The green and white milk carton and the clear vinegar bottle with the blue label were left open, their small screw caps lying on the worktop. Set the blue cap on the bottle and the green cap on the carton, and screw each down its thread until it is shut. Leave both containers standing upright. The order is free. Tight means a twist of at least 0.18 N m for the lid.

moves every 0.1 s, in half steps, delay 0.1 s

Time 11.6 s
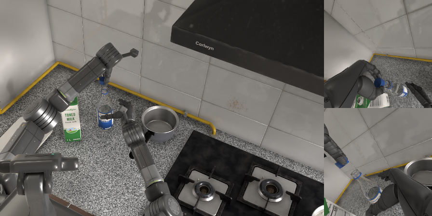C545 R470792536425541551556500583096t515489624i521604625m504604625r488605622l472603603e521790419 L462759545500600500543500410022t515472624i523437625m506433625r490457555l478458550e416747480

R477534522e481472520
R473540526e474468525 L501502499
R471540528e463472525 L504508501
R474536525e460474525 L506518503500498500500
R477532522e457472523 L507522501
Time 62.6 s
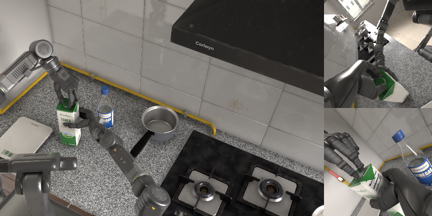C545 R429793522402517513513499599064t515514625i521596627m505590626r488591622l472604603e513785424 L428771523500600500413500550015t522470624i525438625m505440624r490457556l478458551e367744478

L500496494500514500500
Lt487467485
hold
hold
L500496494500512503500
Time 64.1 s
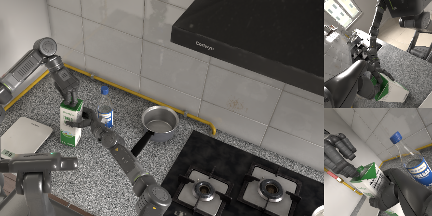C545 R430794522402518513514500599062t518517624i521594626m503592626r487592622l472604603e513785424 L428771522501600500422501563006t507464621i521451621m509434626r490457556l478458551e372744479

Rt496521496 L503496500501500501500t505505502i501494502m499498501
Lt503504501i501496501m499498500
Lt501503500i500496501m499498500
Lt500506500i500491501m499495499r500501501l500501501
Rt495521496 L503498497t501510501i501482502m499492499r500501502
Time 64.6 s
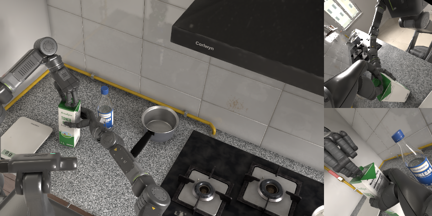C545 R429794522402518512513500599061t517516625i521593626m503592626r487591622l472604603e513785424 L428771522500600500423500563021t512472623i523442623m508429626r490457556l478458551e372744479

Lt502508501i501480502m499495499r500502506l501502505
Li501488501m499500500r500501504l501501503
Li500498500r500501507l501501505
Li500502500l500501504
L500496497t501503500i500499500m500498500r500501503l500501504
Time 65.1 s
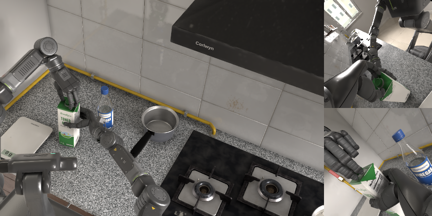C545 R429793522402517512512500599061t516515625i521592626m503591626r487591622l472604603e512785424 L428771522500600500422500563038t514480624i524426625m507426626r490460564l479461558e372744479

L500488497r500500502l500500502
Rt496523495m502485498 L500476497r500500501
L503462497
L503456497t500501500e513474498
L501458496
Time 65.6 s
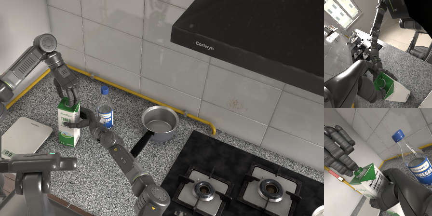C545 R429794522402517512513500599061t516515625i522592627m504591626r487591622l472604603e513785424 L428765523500600500422500563043t515482624i524424625m507424626r490460566l478461560e374740480

L501468496
L501480496
hold
hold
hold
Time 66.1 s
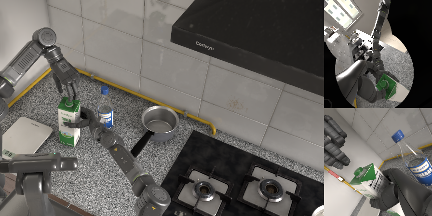C545 R429794522402517513513500599061t515515625i522592627m504591626r488591622l472604603e513785424 L428761522500600500422500563044t515483624i524424625m507424626r490460566l478461560e375738479

R496498499498494496500 L498496493501496499500t500506500i500495500m499494500
R493498502497488492500 L497494489506490497500t500508500i500492500m499492500
R489498503497482489500e468476517 L491490483510480495500m500493500
R489498503500482489500t497517497i499497500m501488499r500496500e467470518 L488488478511474494500
R493498502500488492500t499506499i500499500m500496500r500499500 L485486472512468492500
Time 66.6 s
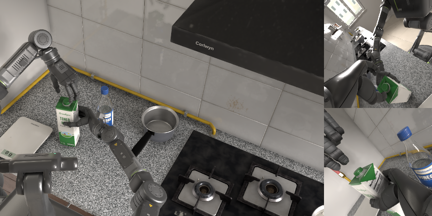C545 R427794523403524502502501600062t515515625i522592626m504591626r488591622l472604603e508781427 L427760520502600505416499554059t515490624i524416625m506416626r490460566l478461560e366739477

Rt500499500i500501500m500501500r500501500 L486486471514466491500
Ri500502500r500502500 L486486471515466490500
Rt499499500i500502500m500502500r500502500 L486486471515466490500
R501498499t499499500i500502500m500502500r500502500 L486486471515466490500
R500496500t499494500i500506500m500505500r500505500 L486486471514466491500
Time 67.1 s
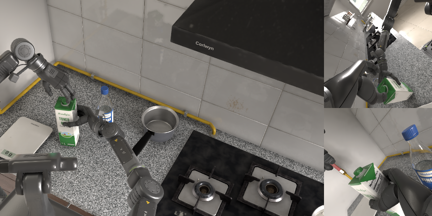C545 R427794523403526500500501600068t516512625i522595626m504594626r488594622l472604603e507780427 L423757514507598519404501527060t515490624i524416625m507416626r490460566l478461560e347742468

R500496500t499481500i500508499m500510500r500510500 L488486472512468490500
R501494501t500477498i500507498m500511499l500501500e493490504 L488488475512470490500
R506486500r500507500e503484506 L489490479510476493500
R510472498i499503499r500504500 L495492485507484496500
R518452495 L498496490504492498500
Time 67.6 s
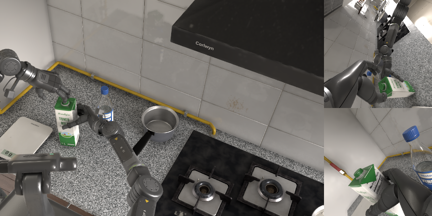C545 R427792524403526500501501600096t515488623i521602626m504606625r487606622l472603603e507777428 L420755510508595530400507505060t515490624i524416625m507416626r490460566l478461560e337744460

R525434493 L501498496
R531422493
R529420492
R535424486500502503500
R543432477502506504500
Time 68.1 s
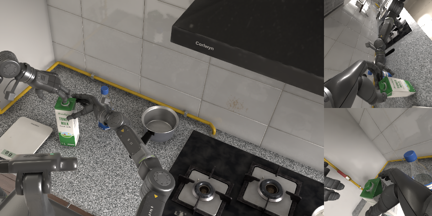C545 R434775523403525501501501600096t515487623i521606624m504607625r487607622l472603603e518767429 L420755510508595531400507504060t515490624i524416625m507416626r490460566l478461560e337744459

R555446467502510507500
R559458460503512508500
R550472462502510507500
R533482471500506506500
R515490484500502503500
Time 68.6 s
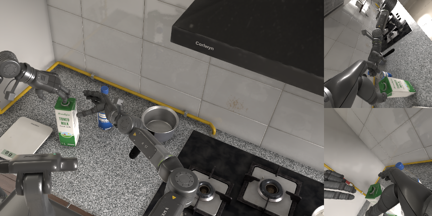C545 R446765515402520510510500600096t515487623i521606624m504607625r487607622l472603603e535758422 L420755510508595531400507504060t515490624i524416625m507416626r490460566l478461560e337744459

hold
hold
hold
hold
L503496494500500500500
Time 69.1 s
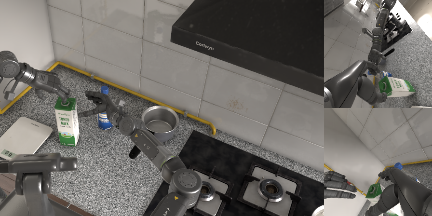C545 R446765515402519510510500600096t515487623i521606624m504607625r487607622l472603603e536758422 L420755510508595530400507504060t515490624i524416625m507416626r490460566l478461560e337744459

hold
R503498497
hold
hold
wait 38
R511494480
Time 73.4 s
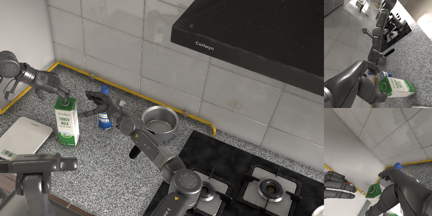C545 R447765515402519510510500600096t515487623i521606624m504607625r487607622l472603603e536758422 L420755510508595530400507504060t515490624i524416625m507416626r490460566l478461560e337744459

R518490460
R530484435
R535480418
R533482424
R525486441500500500500
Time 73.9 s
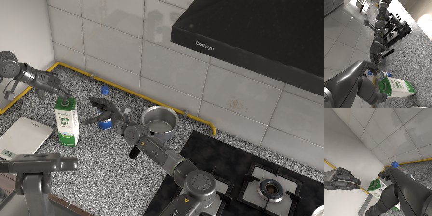C545 R453762501402519510510500599096t515487623i521606624m504607625r487607622l472603603e549747413 L420755509508595530400507504060t515490624i524416625m507416626r490460566l478461560e337744459

R513492468
R504496487
hold
hold
hold
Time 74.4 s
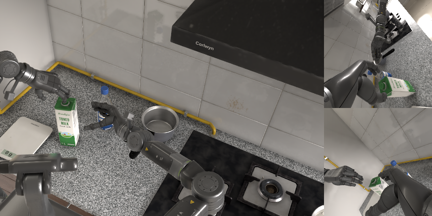C545 R454762497402519510510500599096t515487623i521606624m504607625r487607622l472603603e551745410 L420755510508595530400507504060t515490624i524416625m507416626r490460566l478461560e337744459

hold
hold
hold
hold
hold
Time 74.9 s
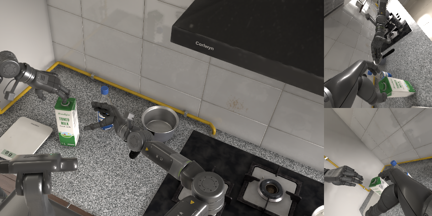C545 R455762497402519510510500599096t515487623i521606624m504607625r487607622l472603603e551745410 L420755510508595530400507504060t515490624i524416625m507416626r490460566l478461560e337744459

hold
hold
hold
hold
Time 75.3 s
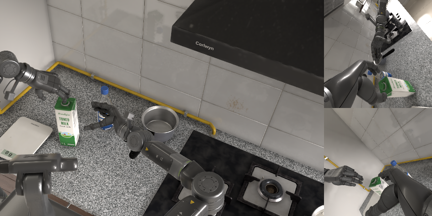C545 R455762497402519510510500599096t515487623i521606624m504607625r487607622l472603603e551745410 L420755510508595530400507504060t515490624i524416625m507416626r490460566l478461560e337744459

hold
hold
hold
hold
hold
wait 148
done
